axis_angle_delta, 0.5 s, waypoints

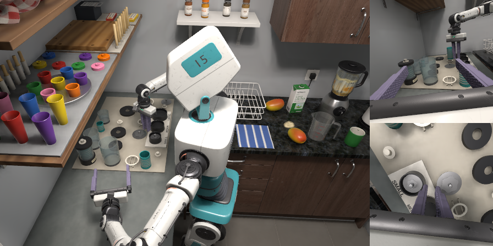R 444 -244 89, 0 0 -100, 96 -29 0, 20. L 422 172 188, 47 -88 0, -88 -47 0, 128. Base. Camera -104 815 1105, 22 -74 -64, -96 -29 1

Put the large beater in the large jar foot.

right position: 5.8 -1.6 -2.6; rotation: -0.03 0.00 -1.00 5.8; gripper: 3.0
left position: 0.0 0.0 0.0
base: 0.0 0.0 0.0
